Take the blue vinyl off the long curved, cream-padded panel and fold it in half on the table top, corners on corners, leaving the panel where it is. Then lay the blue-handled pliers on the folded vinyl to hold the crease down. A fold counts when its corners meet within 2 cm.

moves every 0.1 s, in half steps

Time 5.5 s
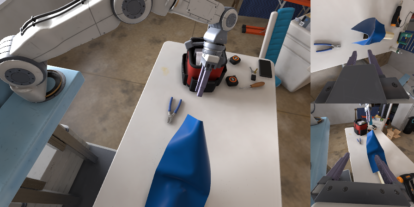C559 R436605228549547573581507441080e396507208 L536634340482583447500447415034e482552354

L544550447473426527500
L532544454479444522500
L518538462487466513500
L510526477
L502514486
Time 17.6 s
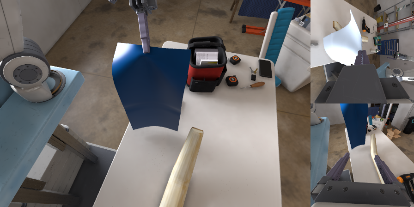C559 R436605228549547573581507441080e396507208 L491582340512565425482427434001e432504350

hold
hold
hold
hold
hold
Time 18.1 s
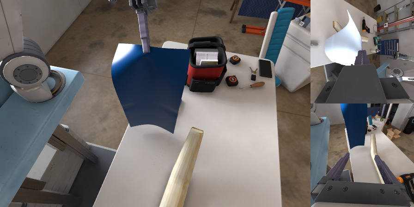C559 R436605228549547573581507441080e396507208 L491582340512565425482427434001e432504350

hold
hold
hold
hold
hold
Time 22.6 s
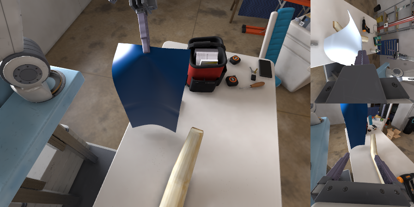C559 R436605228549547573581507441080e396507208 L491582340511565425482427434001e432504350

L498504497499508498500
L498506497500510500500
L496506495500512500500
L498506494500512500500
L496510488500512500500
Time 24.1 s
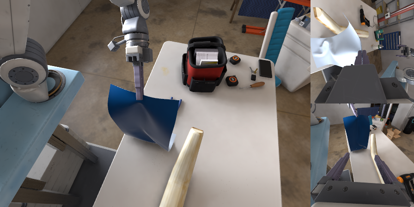C559 R436605228549547573581507441080e396507208 L484611318503564424475426437001e444509349

L485624443502498499500
L484622441502496499500
L484622441
L483622440500496500500
L484620441500496500500
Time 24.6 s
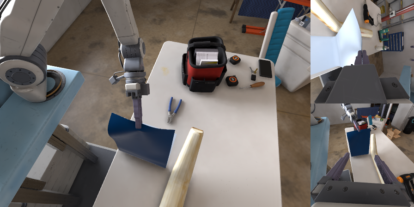C559 R436605228549547573581507441080e396507208 L482633307505565424476427436001e463523350

L486608447
L488588456502496499500
L493558472
hold
hold
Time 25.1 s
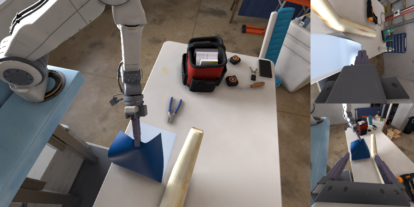C559 R436605228549547573581507441080e396507208 L479652298507565424478427436001e476537346

hold
hold
hold
hold
hold
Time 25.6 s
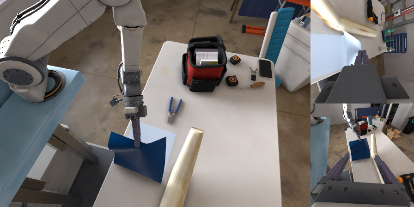C559 R436605228549547573581507441080e396507208 L479652297507565424478427435001e476537346

hold
hold
hold
hold
hold
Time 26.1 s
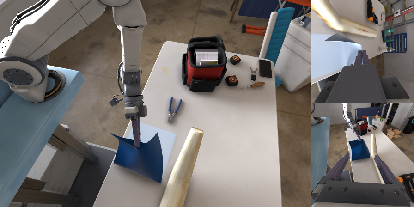C559 R436605228549547573581507441080e396507208 L479652297507565424478427435001e476537346

hold
hold
hold
hold
hold
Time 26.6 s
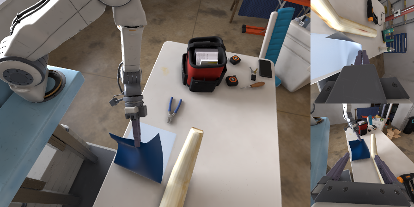C559 R436605228549547573581507441080e396507208 L479652297507565424478427435001e476537346

hold
hold
hold
hold
hold
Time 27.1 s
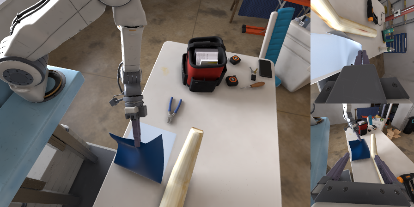C559 R436605228549547573581507441080e396507208 L479652297507565424478427435001e476537346

hold
hold
hold
hold
hold
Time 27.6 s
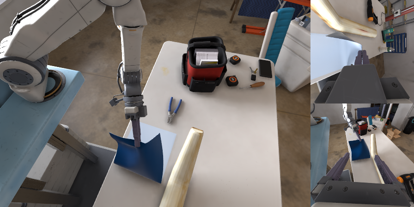C559 R436605228549547573581507441080e396507208 L479652297507565424478427435001e476537346

hold
hold
hold
hold
hold
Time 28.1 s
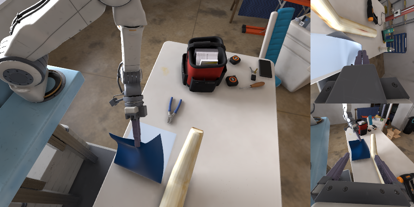C559 R436605228549547573581507441080e396507208 L479652297507565424478427435001e476537346

hold
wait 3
L503516513498502501500
L507534528500504503500
L510558548498506504500
L513572558498506504500
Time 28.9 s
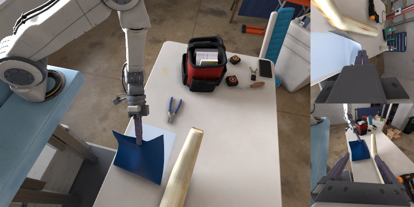C559 R436605228549547573581507441080e396507208 L480658302504564424477426437001e478542350

L514582566498506504500
L517584569500506503500
L518582570500506503500
L519578569498504501500
L520576566498502501500
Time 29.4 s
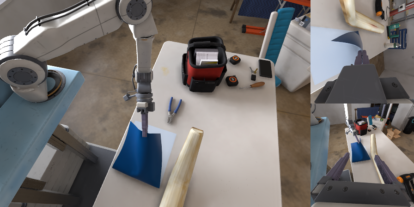C559 R436605228549547573581507441080e396507208 L484674316500563422477425439001e481559363

L522572562498502501500
L521570558498500501500
L518566552497500500500
L514562540
L510558528
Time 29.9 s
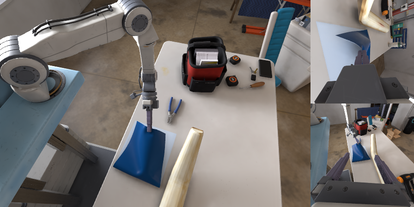C559 R436605228549547573581507441080e396507208 L487688326499562421477423440001e480574371

L508554519
L505552516
L505552516
L507552518501500502500
L509550524
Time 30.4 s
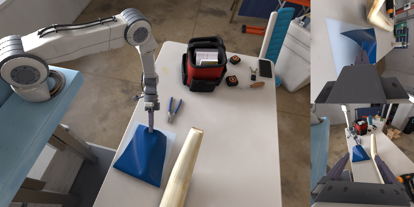C559 R436605228549547573581507441080e396507208 L489698330499562421477423440001e479585374

L510548528
L511546530
L511544530501500502500
L511542530
L511538530
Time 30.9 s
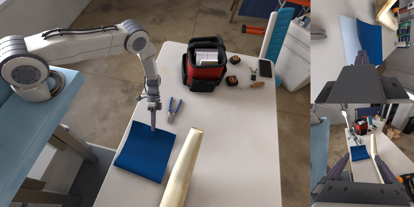C559 R436605228549547573581507441080e396507208 L491707335498562422478423440001e476596375

L507530525
L506522521
L506514513
hold
hold
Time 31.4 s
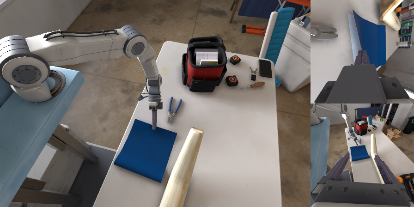C559 R436605228549547573581507441080e396507208 L492711339499562422478424440001e474601376

L500500500
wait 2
L500496500500500500513
L501494502
L503492510
L507490518
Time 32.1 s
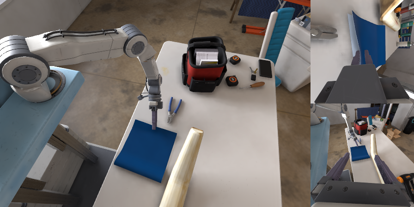C559 R436605228549547573581507441080e396507208 L492710339499562422478424439014e474601376

L511488530
L516484539500500500504
L515474544
L516460546500500500511
L515442544
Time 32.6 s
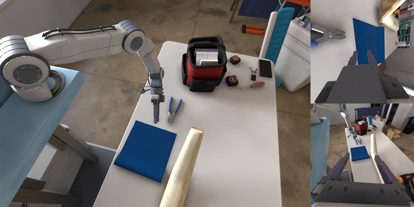C559 R436605228549547573581507441080e396507208 L495705347499562422478424439029e473599380

L517426543500500500506
L513424538
L511432532
L506456521
hold
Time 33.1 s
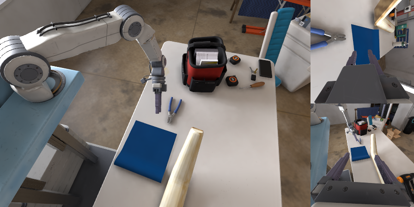C559 R436605228549547573581507441080e396507208 L497693354499562422478424439035e472588383

hold
hold
hold
L504500502509512498500
L509500505522526495500
L516498510537546491500
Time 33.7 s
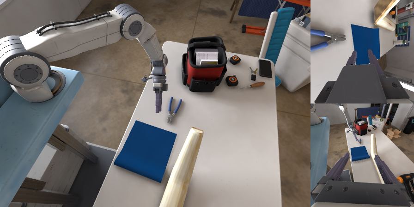C559 R436605228549547573581507441080e396507208 L498692354497564423476425439035e473586382

L521498514548560490507
L524496517556568486500
L526496520558572487508
L527496522560574485500
L529498523560574485508
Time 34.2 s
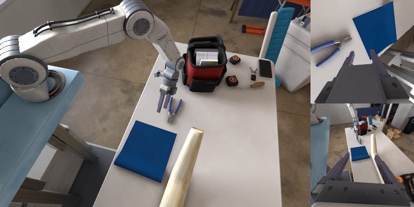C559 R436605228549547573581507441080e396507208 L502692358475588460440453435050e482574367

L532498523560574485500
L532498523560574485508
L532498523560574485500
L533500522558572487506
L531502519556568486500
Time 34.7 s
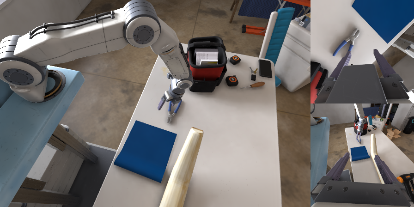C559 R436605228549547573581507441080e396507208 L508692362477596512409483461072e487566348

L529504517553566486504
L527506514550562488500
L526508513550562488500
L526510513551562487500
L524512511551564487500
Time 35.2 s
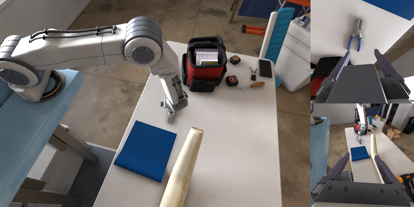C559 R436605228549547573581507441080e396507208 L513693366498586551400497501076e489569333

L523516507546558487500
L521520504537548488500
L514516502524532491500
hold
hold
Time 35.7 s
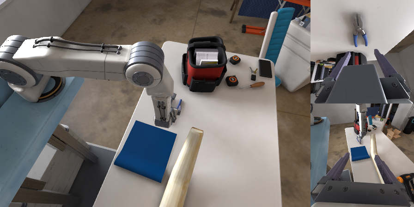C559 R436605228549547573581507441080e396507208 L516696367521571567405500530076e490579325

hold
hold
hold
L505524509
L510546515500502500500
L512566521
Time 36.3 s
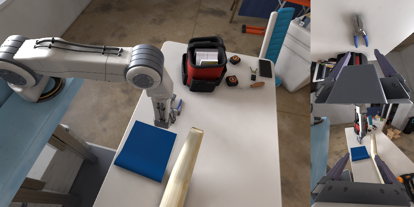C559 R436605228549547573581507441080e396507208 L516699368522571567405500531076e490582326

L511568520
L508560514500502500500
L505552506
L501544502
L500540500
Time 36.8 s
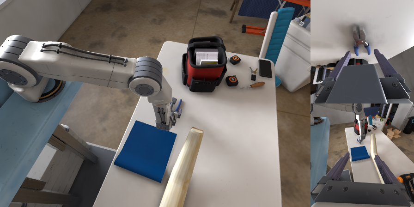C559 R436605228549547573581507441080e396507208 L518711370523570567405500532076e489594328

L500528500
L500516500
hold
hold
hold
L500502500
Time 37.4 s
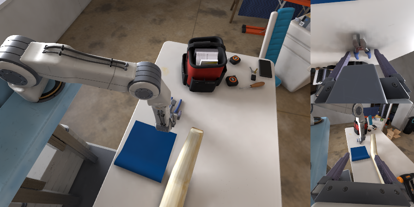C559 R436605228549547573581507441080e396507208 L518715370523571567405500532076e488598328

L500504500500500500460
L500504500500500500460
L500504500500500500460
L500504500500500500490
L500504500500500500490
L500504500498500501490
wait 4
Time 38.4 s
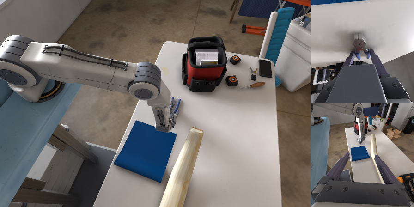C559 R436605228549547573581507441080e396507208 L518715370523570567405500532048e488598328

hold
L498478497
L491452489498502501500
L478424469500512500500
L461410444502526499500
L443418420502542499500
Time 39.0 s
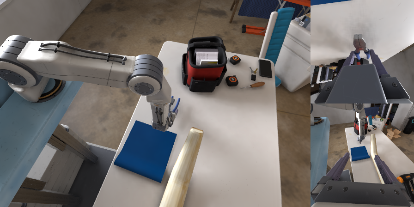C559 R436605228549547573581507441080e396507208 L515706366526571565407500537048e490588325

L433432403500556500500
L426450388500562500500
L424464379500564500500
L422476373500562500500
L422482370500560500500
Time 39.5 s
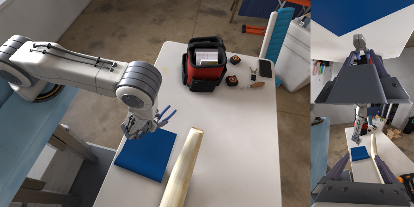C559 R436605228549547573581507441080e396507208 L503696347548570552427500568048e486579307

L421490369500560500500
L422494368500560500500
L423500365501562502500
L427504364500564500500
L431512366500568500500
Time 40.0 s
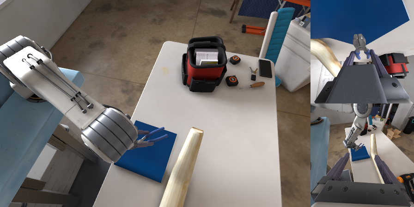C559 R436605228549547573581507441080e396507208 L486694318566570525465500594048e470585279

L436518372500570500500
L444528386500570500500
L454536404500564500500
L468538434500546500500
L482536461
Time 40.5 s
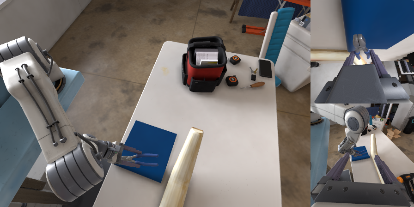C559 R436605228549547573581507441080e396507208 L475700296571570494509500600048e454595265

L491524482
hold
L499504498
hold
hold
L500516500
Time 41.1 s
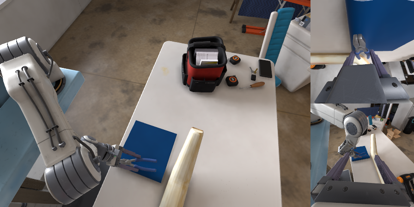C559 R436605228549547573581507441080e396507208 L474703293570571491514500599048e452597265

L500534500
L500548500
L498548501
L500542500
L498534501
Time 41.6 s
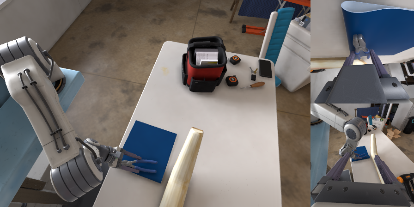C559 R436605228549547573581507441080e396507208 L474711293570570491514500599048e451604266

L500522500
hold
hold
hold
hold
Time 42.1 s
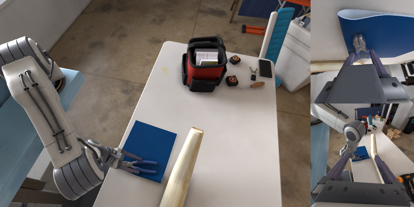C559 R436605228549547573581507441080e396507208 L474714293570571491514500599048e451607267

L501500504500500500511
L502498506
L502498506
L501496504
L500486503
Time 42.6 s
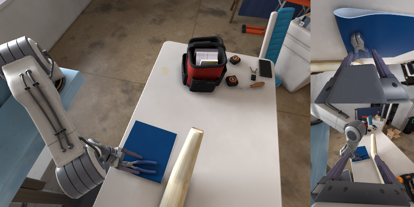C559 R436605228549547573581507441080e396507208 L475713294570571490514500599059e452607268

L500472503
L501454502
L501440502500500500507
L502422506
L505408509500500500516
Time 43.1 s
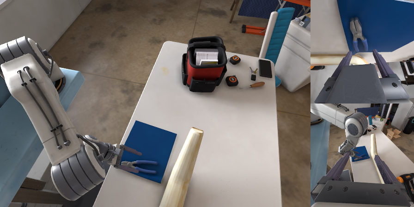C559 R436605228549547573581507441080e396507208 L475703295570571490514500599075e454599266

L506398513
L507394515500500500505
L505402516
L504416515
L503446510
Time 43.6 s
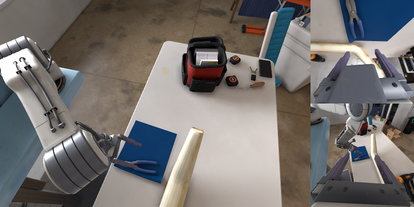C559 R436605228549547573581507441080e396507208 L476684297570571490514500599080e460582268

hold
L501490502
hold
hold
hold
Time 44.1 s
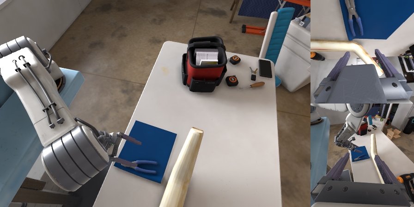C559 R436605228549547573581507441080e396507208 L476681298570571491514500599080e461579269

hold
hold
hold
hold
hold
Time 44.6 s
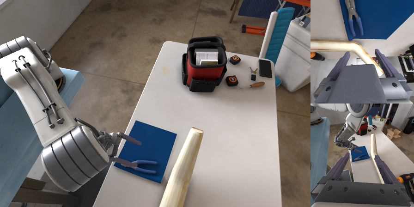C559 R436605228549547573581507441080e396507208 L476681298570571491514500599080e461579269

done
